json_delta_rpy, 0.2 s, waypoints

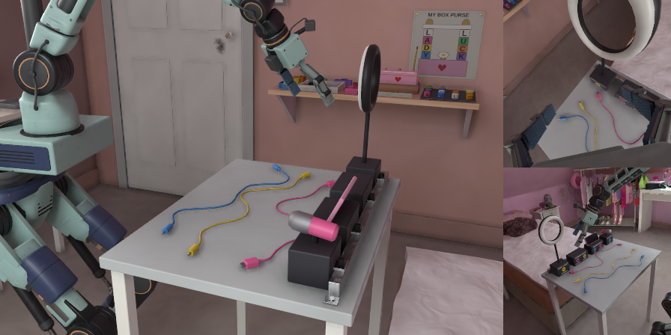R 646 207 237, 42 39 -82, 67 -74 0, 138. Base. Camera 799 -1041 488, -23 92 -33, 97 24 0

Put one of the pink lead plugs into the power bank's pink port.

{"arm": {"position": {"x": 0.0, "y": 0.0, "z": -19.0}}, "base": {"forward": 0.0, "left": 0.1, "turn_left": 0.0}}
